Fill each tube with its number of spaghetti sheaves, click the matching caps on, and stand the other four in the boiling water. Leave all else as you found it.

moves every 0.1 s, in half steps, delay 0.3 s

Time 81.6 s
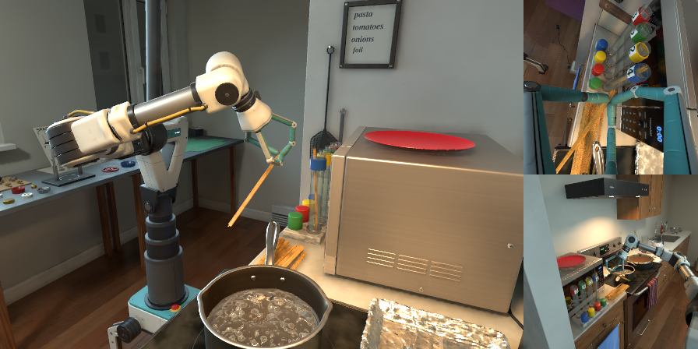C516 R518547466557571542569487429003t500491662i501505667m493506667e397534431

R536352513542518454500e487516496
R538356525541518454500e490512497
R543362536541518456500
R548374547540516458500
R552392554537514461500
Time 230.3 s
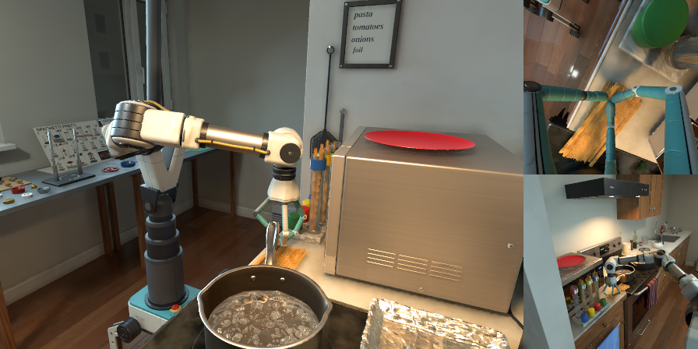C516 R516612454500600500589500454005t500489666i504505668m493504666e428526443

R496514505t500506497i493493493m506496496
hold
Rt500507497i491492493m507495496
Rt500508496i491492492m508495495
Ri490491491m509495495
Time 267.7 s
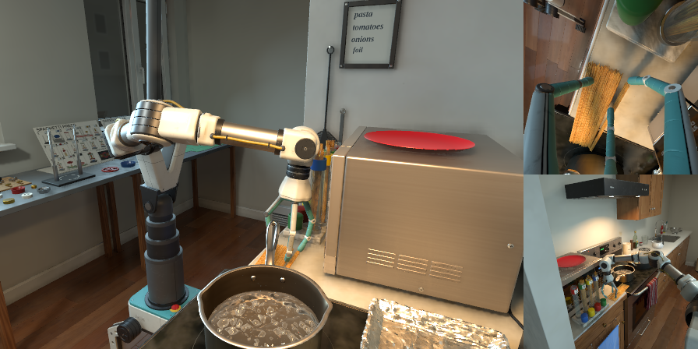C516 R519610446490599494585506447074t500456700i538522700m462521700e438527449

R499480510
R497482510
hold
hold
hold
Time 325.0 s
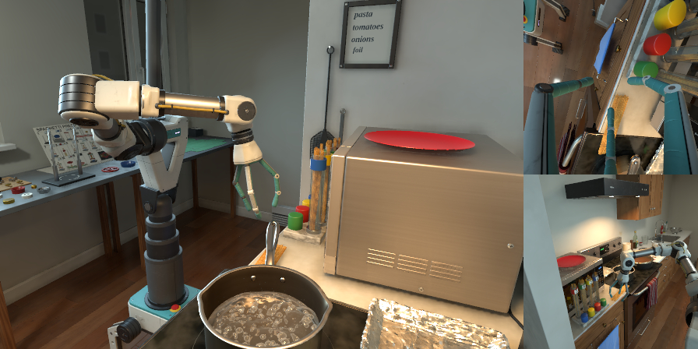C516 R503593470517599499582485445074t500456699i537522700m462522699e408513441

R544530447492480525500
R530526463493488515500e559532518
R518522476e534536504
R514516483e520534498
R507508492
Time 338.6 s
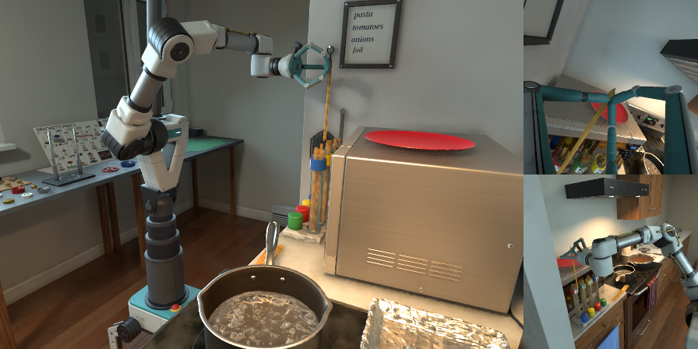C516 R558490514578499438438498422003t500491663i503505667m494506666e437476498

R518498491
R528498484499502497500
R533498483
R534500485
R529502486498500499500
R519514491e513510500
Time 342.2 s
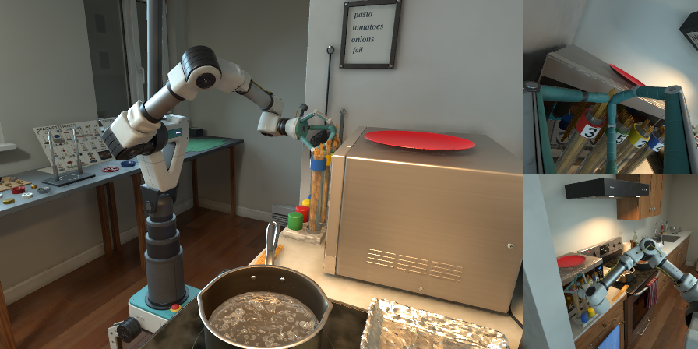C516 R565540510578497438437498422004t500489670i504505673m494505672e456494500

R460484536t500491505m486508508
R448484547i505503502
R440488550
R443490549
R451494541
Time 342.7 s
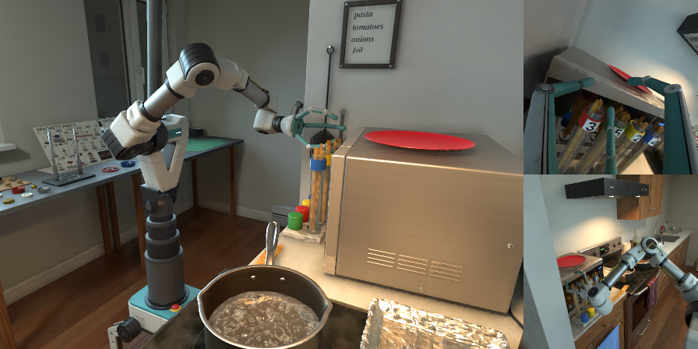C516 R559538514578497438438498422073t500457700i537522699m463521700e454491501

R471494527
R485498514
hold
hold
hold
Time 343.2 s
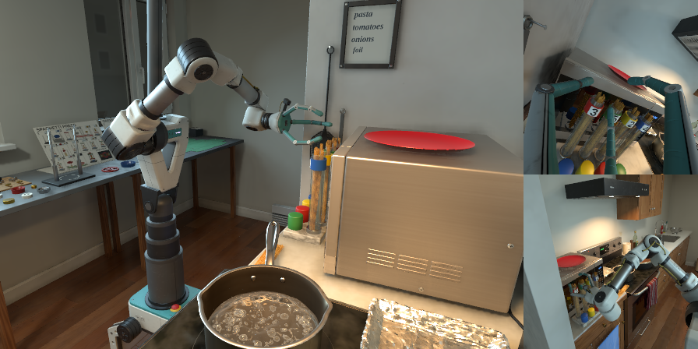C516 R550537521578497438438498422074t500456700i537522699m463522700e453488504

hold
hold
hold
hold
hold
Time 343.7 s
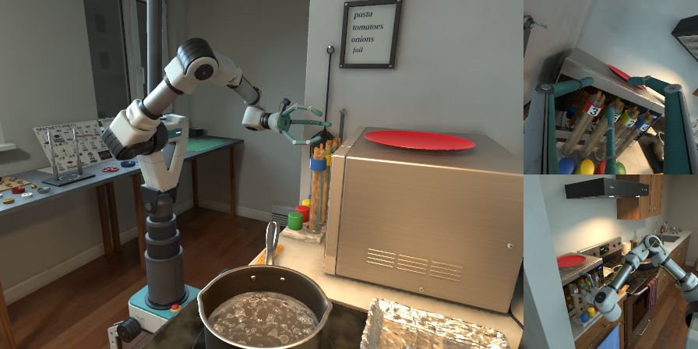C516 R550537521578497438437498422074t500456700i537522699m463522700e453488505

Rt500498500i502501501m498501500
Rt500486502i512507503m488507502
Rt500468503i528516503m472516503
Rt500462501i537521500m463522500
Rt500466497i531518497m469518497
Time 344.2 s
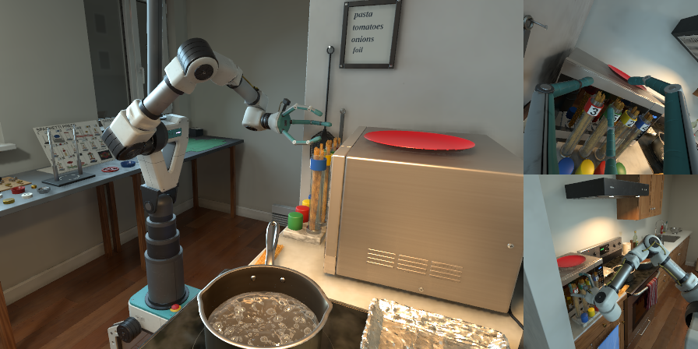C516 R550537521578497438437498422084t500451701i542524701m458524701e453488505

hold
hold
hold
hold
R491500501498496506500t500504500i496497500m504497500
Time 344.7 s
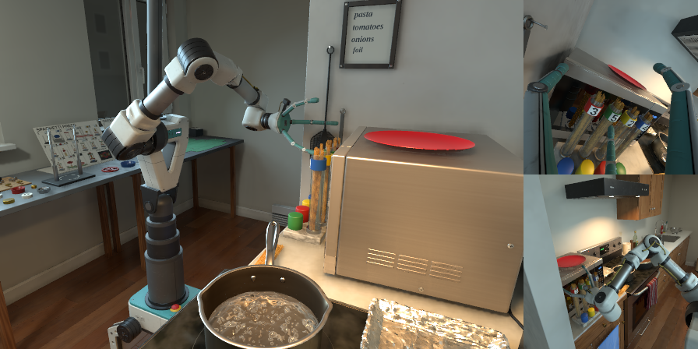C516 R550537521578497438437498422175t500404700i583548700m417548700e453488505

R484506497496492511500t500510500i491495500m509495500
R476512490494486519500t500511500i491495500m509494500
R471518485493482523500t500511499i491495499m509495499
R471524480492480527500t500511499i492495499m509495499
R470528476490478531500t500512500i491495500m510495500
R470528474490478531500t500513500i490494500m511494500
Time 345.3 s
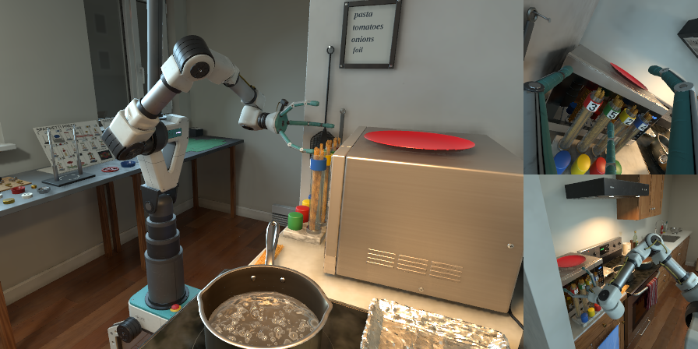C516 R548539520582502443443491418152t500418700i571541700m429541700e449486499

R470528474490478532500t500513500i490494500m511494500
R472528475490478531500t500512500i490494500m510494500
R474526475490478531500t500513500i490494500m511494500e440492437
R474526475490478531500t500513500i490494500m510494500
R474526475490478532500t500512500i490494500m510494500
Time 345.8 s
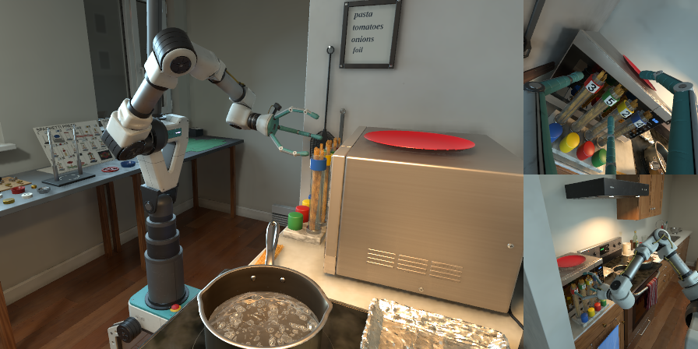C516 R542546515588517455460475412112t500439699i556532700m446532699e439483486

R475528473490478532500t500512500i490494500m510494500
R475528473490478531500t500512500i490494500m510494500
R475528473490478531500t500505500i490494500m510494500
R477526474490478531500t500505500i490495500m504497500
R477526474492478531500i495498500m504497500
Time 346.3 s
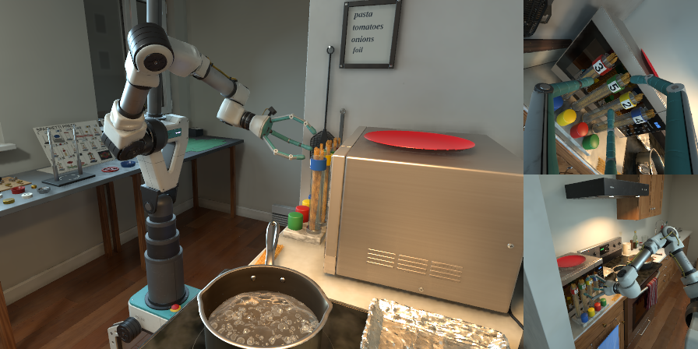C516 R537554510588533467481462410072t500461699i539522700m463522699e426483474

R479528473492478531500t500501500m502499500e451526441
R479528473492478531500t500505499i494496499m509495499e457538436
R479528473490478532500t500501500i499499500m502499500e464540441
R479528473490478532500t500504500i496497499m504498499
R481528473490478532500t500498501i502501501m497502501
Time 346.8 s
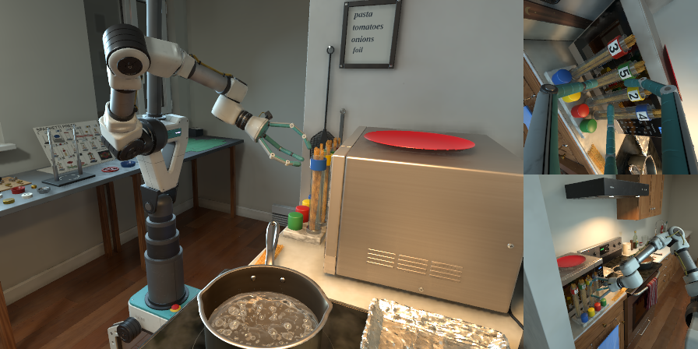C516 R532561504583550478504454411055t500466699i529517699m471517699e416486463

R482526476490478531500i502501500
R483526474490476531500t500498500
R486528472490476531500
R486528471490476531500
R490530472490478531500
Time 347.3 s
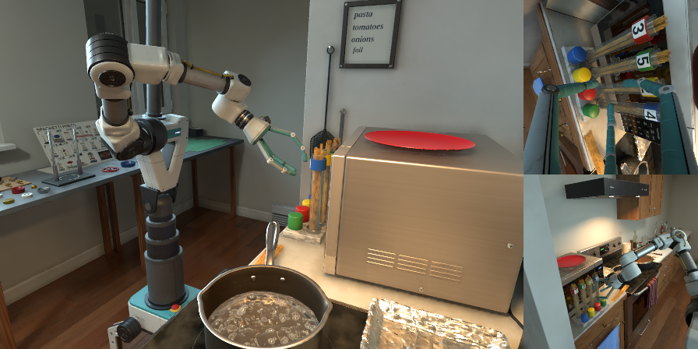C516 R528568499573567485527452417055t500466700i529517699m471517700e411492455

R492530470490478531500
R494530471490478531500
R497532470490476531500
R499532470490476531500
R503532471490478531500
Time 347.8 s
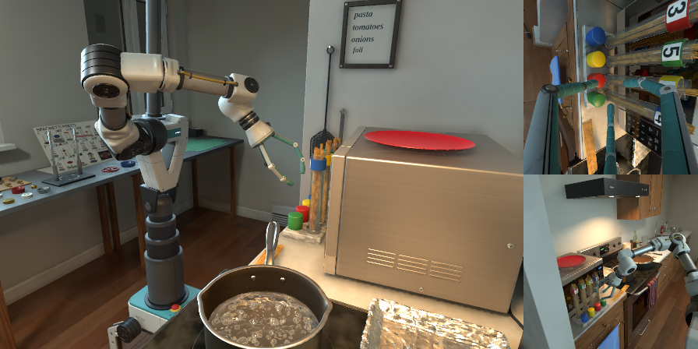C516 R525575493559580491550455426055t500466699i529517699m471517700e411498450

R503534471489478530500e535518502
R505532472489478530500
R506532473489478530500
R510530476491480529500
R511530478492482527500
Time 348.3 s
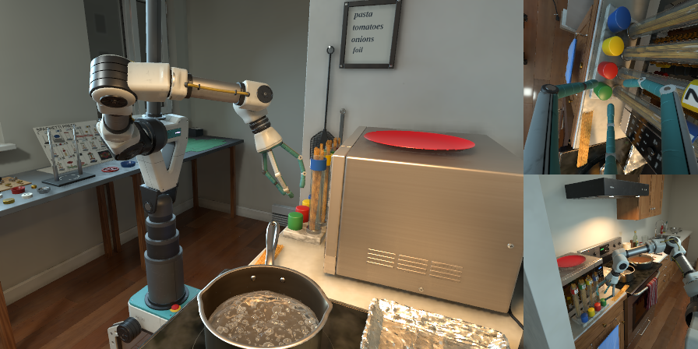C516 R524583486542591493570463439055t500466699i529517699m471517700e417503449

R512526481493484523500
R513522485492484520500
R512518489493486517500
R511512493494490513500
R508508494497494510500
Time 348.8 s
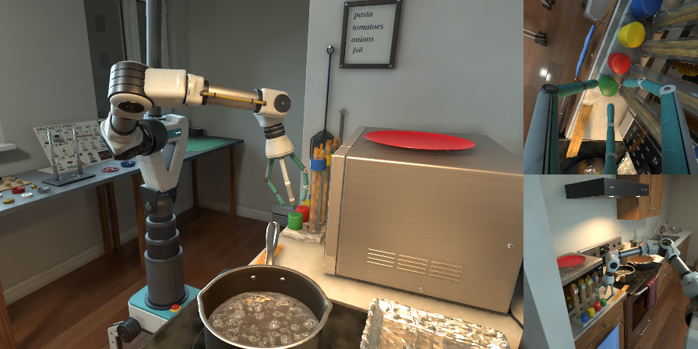C516 R526590481525596492583474451055t500466699i529517699m471517700e426506452

R505504497498496506500
hold
hold
hold
R499504502
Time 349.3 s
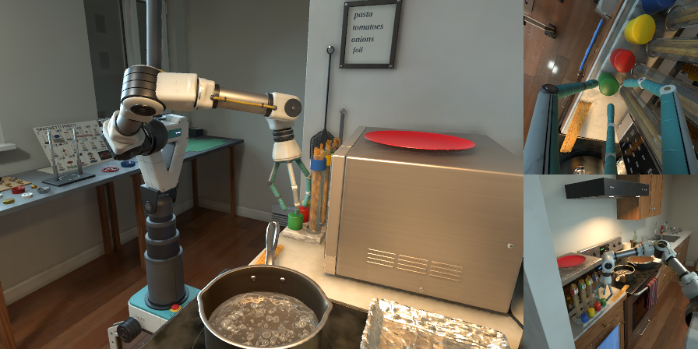C516 R527592479519598491587479456055t500466699i529517699m471517700e431508454

R499514502497500501500
R499526502
R499532502
R499534502
R499530502
R499520502
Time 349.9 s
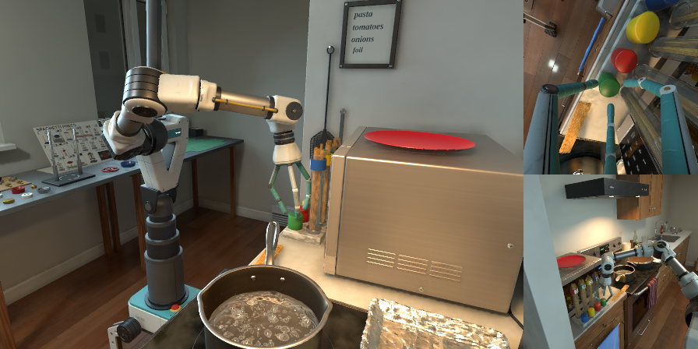C516 R527596479518598490588479456055t500466699i529517699m471517700e432509454

R499510504
hold
hold
hold
Rt500505500i496498500m505497499
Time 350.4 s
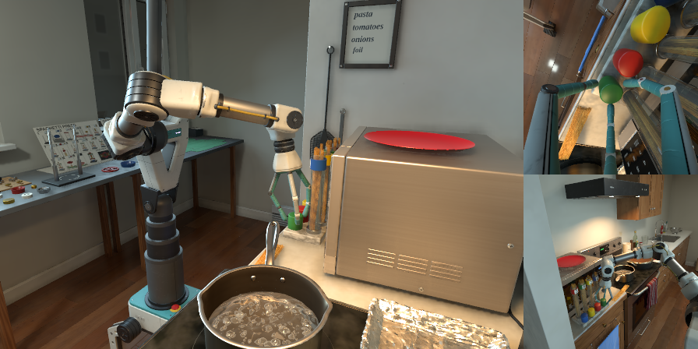C516 R527600479518598490588479456055t500466699i529517699m471517700e433511453

hold
Rt500505500i496498500m505497500
Rt500505500i496498500m504498500
Rt500505500i496498500m504498500
Rt500501500i500499500m501499500
